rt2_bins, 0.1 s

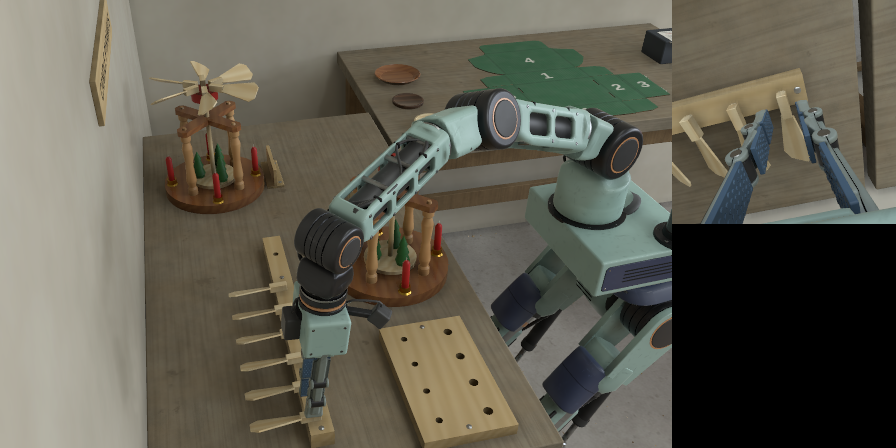R 666 295 84, 10 -1 -99, 5 100 -1, 30. Base. Camera 823 1000 900, -22 -79 -58, -96 27 -1

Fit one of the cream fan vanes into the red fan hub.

0 128 128 125 128 128 128 200 128 128 128
